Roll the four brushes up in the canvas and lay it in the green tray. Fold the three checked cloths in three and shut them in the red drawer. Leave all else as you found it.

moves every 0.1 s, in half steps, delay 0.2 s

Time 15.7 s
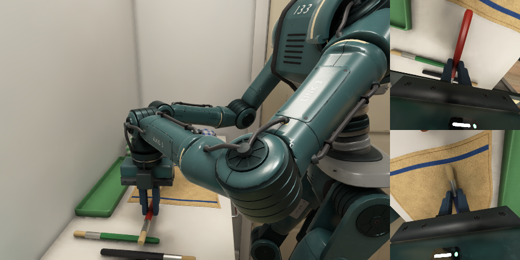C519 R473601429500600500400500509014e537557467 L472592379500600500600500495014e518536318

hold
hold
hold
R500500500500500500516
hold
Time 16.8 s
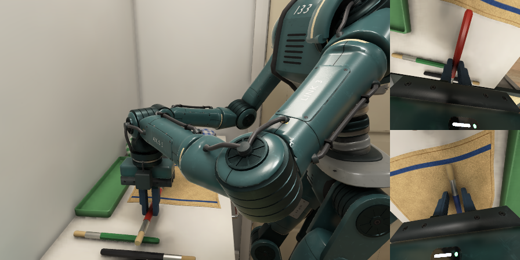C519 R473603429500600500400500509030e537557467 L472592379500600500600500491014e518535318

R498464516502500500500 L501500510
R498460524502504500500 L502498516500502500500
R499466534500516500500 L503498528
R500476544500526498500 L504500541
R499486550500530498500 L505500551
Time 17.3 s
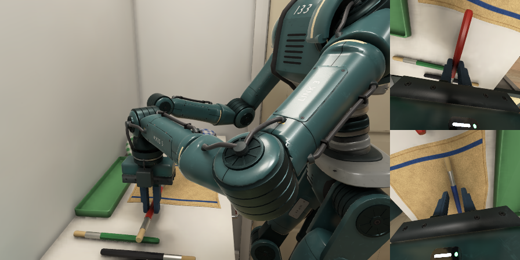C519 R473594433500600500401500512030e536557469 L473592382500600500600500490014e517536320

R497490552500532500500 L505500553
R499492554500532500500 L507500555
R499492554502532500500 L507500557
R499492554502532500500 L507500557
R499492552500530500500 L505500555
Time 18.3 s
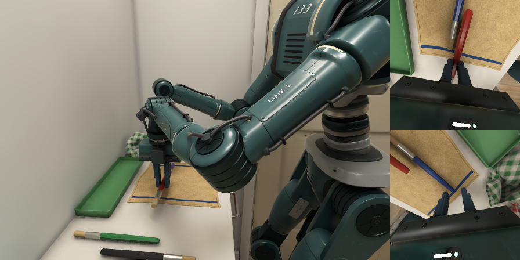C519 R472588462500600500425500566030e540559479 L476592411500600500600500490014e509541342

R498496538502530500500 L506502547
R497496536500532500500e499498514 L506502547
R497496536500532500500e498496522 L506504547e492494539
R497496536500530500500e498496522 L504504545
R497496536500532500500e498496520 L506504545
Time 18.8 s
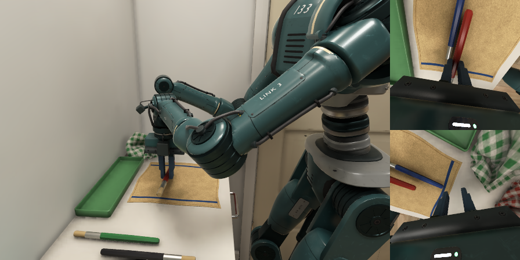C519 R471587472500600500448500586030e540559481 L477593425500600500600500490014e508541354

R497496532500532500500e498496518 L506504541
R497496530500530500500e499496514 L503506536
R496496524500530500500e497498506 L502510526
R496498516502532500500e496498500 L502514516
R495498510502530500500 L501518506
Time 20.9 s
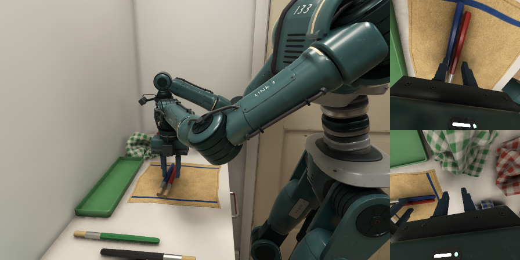C519 R469585484500600500502500600030e539558485 L479599437500600500600500490032e508542367

L492476475500492500500
R498500500 L491476467500486500500
L488480461500478500500
L484488456500472500500
L482496454500468500500
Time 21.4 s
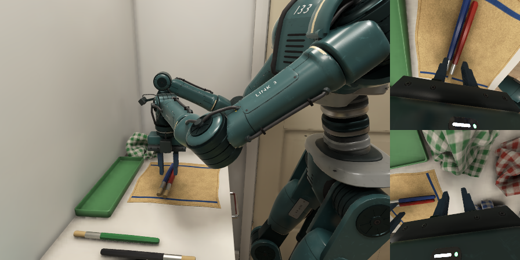C519 R469585484500600500502500600030e539558485 L477594431500600500600500498032e507541362

L482500452498468500500
L482500454498468500500
L482498454500468500500
L484498454500468500500
L484500454500470500500
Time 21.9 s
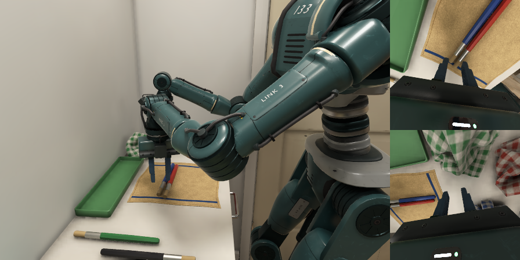C519 R469585484500600500502500600030e539558485 L472593418500600500596500528032e508542353

L482498454500470500500
L482498454500468500500
L482500452500468500500
L482500454500470500500
L482498454500468500500
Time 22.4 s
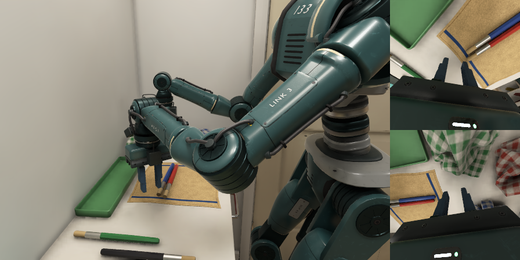C519 R469585484500600500502500600030e539558485 L467592405500600500583500556032e511543344

L482498454500468500500
L482498454498470500500
L484500454498470500500
L484502456500468502500
L482504456500468502500
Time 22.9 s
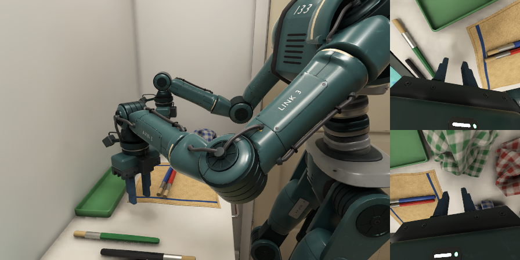C519 R469585484500600500502500600030e539558485 L462592393501600500563500578032e513543337

L482504458500470500500
L484504460500470500500
L486506460500468500500
L484506458500468500500
L484508460500470500500
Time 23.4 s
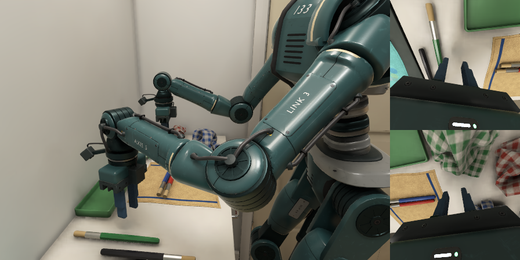C519 R469585484500600500502500600030e539558485 L458593381500600500536500593032e515543332

L485512464500470500500
L489522473500476502500
L492530481498486502500
L495530487498494500500e500500500
L498522496500498500500
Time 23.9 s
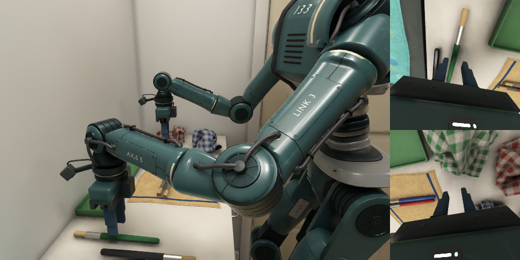C519 R469585484500600500502500600030e539558485 L454597371500600500511500599032e517543330

L498512498
hold
hold
hold
L500506502500500500496
L500512504
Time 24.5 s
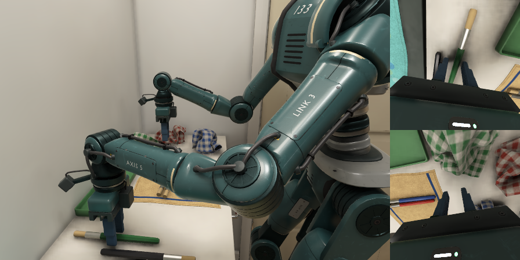C519 R469585484500600500502500600030e539558485 L453602370500600500509500600032e517544330

L500508502500502500496
L500502500
L500500500500500500496
hold
L500500500500500500496
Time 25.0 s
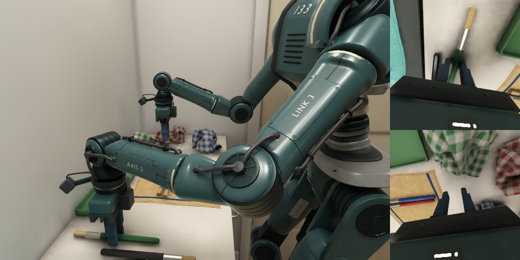C519 R469585484500600500502500600030e539558485 L453603371500600500510500600024e517544330

hold
L500500500500500500496
hold
L500498500500500500496
L502488500
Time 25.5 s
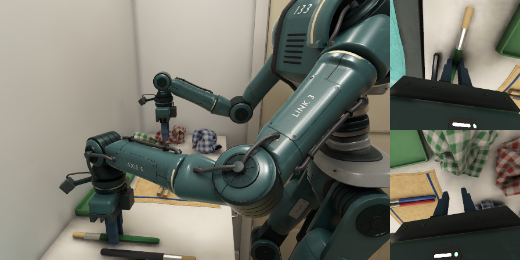C519 R469585484500600500502500600030e539558485 L453603371500600500509500600014e517544330

L504476502500500500496
L505464507
L509458511500504500500
L512466519502516500505
L515480528502528498500
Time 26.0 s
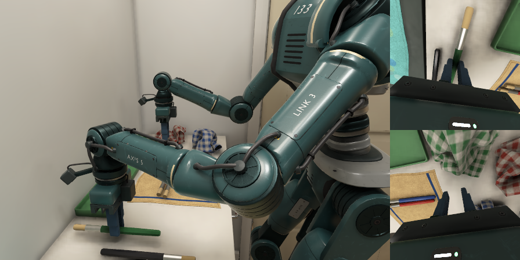C519 R469585484500600500502500600030e539558485 L454597372500600500510500599014e517543329

L517490532500532498500
L519494536500532500500
L519498536500532500500
L519498536500532500500
L519496536500532500500
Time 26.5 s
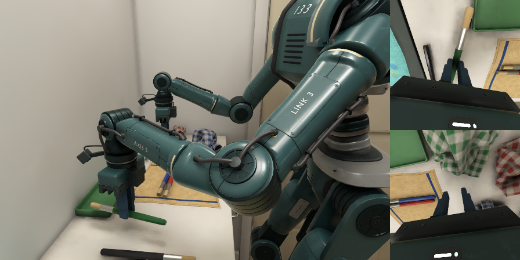C519 R469585484500600500502500600030e539558485 L459593380500600501536500593014e516543330

L519496536500532500500
L517498536500532500500
L517498536500532500500
L519496536500532498500
L519496536500532498500
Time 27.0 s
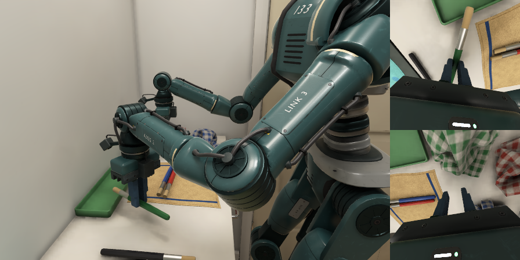C519 R469585484500600500502500600030e539558485 L464592390500600500563500578014e515543333

L519498536500532500500
L518498538500532500500
L518498540500532500500
L520500544502532500500
L521502550502532500500
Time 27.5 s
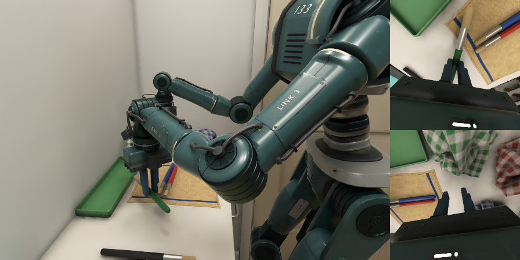C519 R469585484500600500502500600030e539558485 L469591400500600500584500554014e513543338

L521502556500532500500
L521504558500532500500
L522504560500532500500
L522504560500532500500
L520504560500532500500
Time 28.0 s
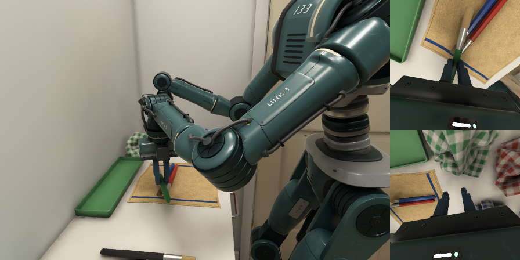C519 R469585484500600500502500600030e539558485 L475592415500600500597500526014e510543346

L521506558500532500500
L521510556500532500500
L517518550502526500500
L512524541502518500500
L509526527500510500500
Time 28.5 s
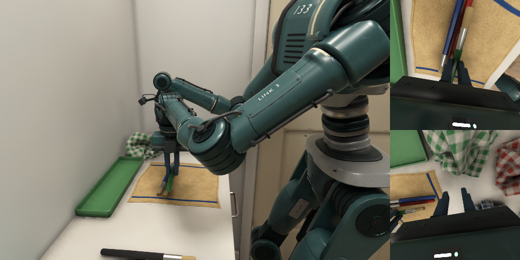C519 R469585484500600500502500600030e539558485 L481594431500600500600500495014e509543359

L504522516
L501512506
L502504502
hold
hold
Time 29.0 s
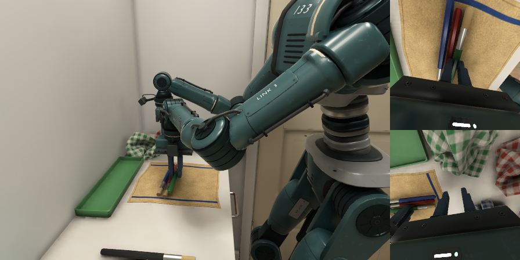C519 R469585484500600500502500600030e539558485 L483599436500600500599500489014e510543365

L500500500500500500518
hold
hold
hold
hold
hold
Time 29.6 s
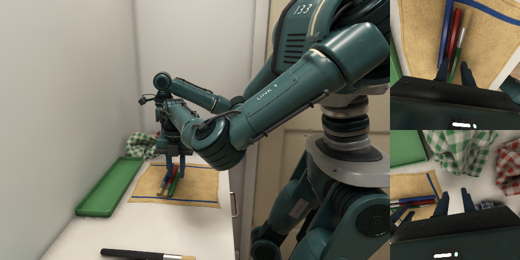C519 R469585484500600500502500600030e539558485 L483599437500600500599500489032e510544365

hold
L499490494
L498480484500498500500
L497476472500492500500e491492473
L496476461498486500500
L494482453498478500500
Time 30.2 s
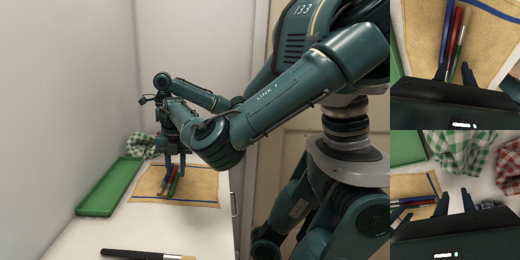C519 R469585484500600500502500600030e539558485 L483597435500600501599500490032e509543364

L495490449500470500500
L493496447500468500500
L493498445500468500500
L493498445500468500500
L493498445500468500500
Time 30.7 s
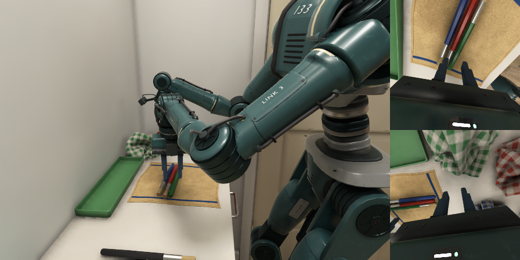C519 R469585484500600500502500600030e539558485 L481593422500600500599500512032e510544352

L493500445500468500500
L493500443500468500500
L493498445500470500500
L493498445498470500500
L495500445498468500500
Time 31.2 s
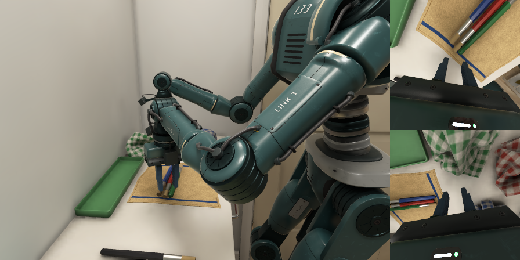C519 R469585484500600500502500600030e539558485 L479593407500600500591500542032e514545339

L493498445500468500500
L493498445500468500500
L493500445500468500500
L495500445500468500500
L493500447500468500500
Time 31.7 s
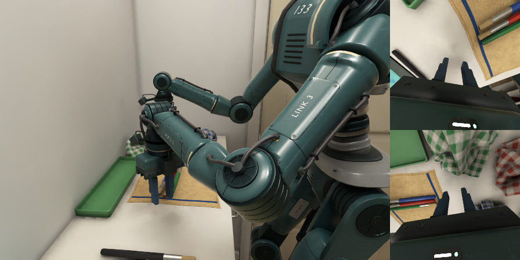C519 R469585484500600500502500600030e539558485 L477592391500600500574500567032e519545329

L493502447500468500500
L493504447500468500500
L495504449500470500500
L495504449498468500500
L495504451498468500500
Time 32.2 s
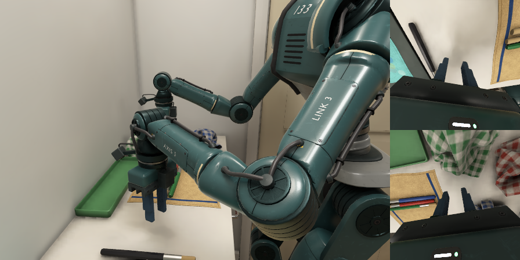C519 R469585484500600500502500600030e539558485 L475593376500600500550500587032e525544319

L495506451500468500500
L494510453500468500500
L496516457500470500500
L497528468500480502500
L498536480500490502500
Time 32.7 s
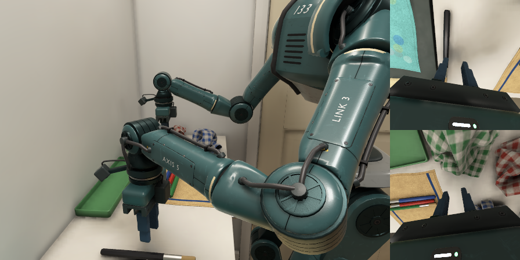C519 R469585484500600500502500600030e539558485 L474594363500600500521500598032e530543313

L499536490e504502498
L500528496
L500514498
hold
hold
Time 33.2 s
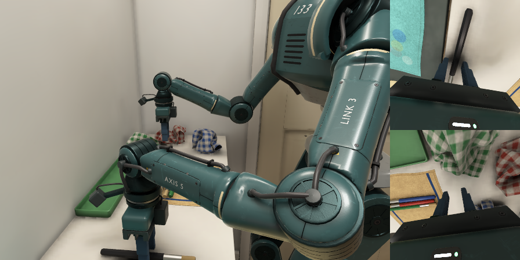C519 R469586484500600500502500600030e539558485 L473603357500600500510500599032e533544311

L500500500500500500496
hold
L500500500500500500496
L500500500500500500496
L500500500500500500496
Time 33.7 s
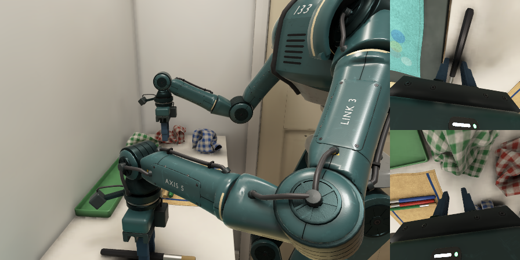C519 R469585484500600500502500600030e539558485 L473603357500600500511500599025e533544311

L500500500500500500496
L500500500500500500496
L500500500500500500496
L500500500500500500496
L500500500500500500496
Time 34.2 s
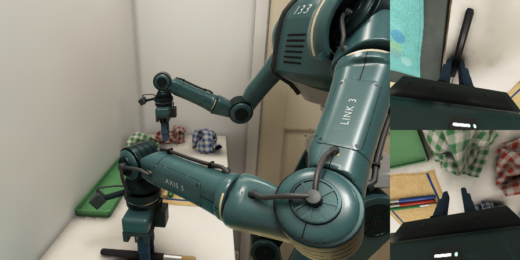C519 R469585484500600500502500600030e539558485 L473603357500600500511500599016e534544311

L500500500500500500496
hold
L500500500500500500496
hold
L500500500500500500505
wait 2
L500488504
L499474506
L499462512500502498500
L500458518500504498500
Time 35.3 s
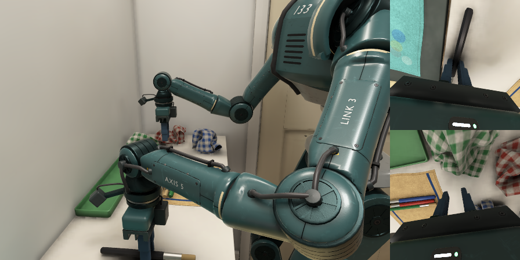C519 R469585484500600500502500600030e539558485 L473601358500600500511500599014e533544311

L501464528500516500500
L503478534500526500500
L502488540500532500500
L502494542500532498500
L504496543500532498500
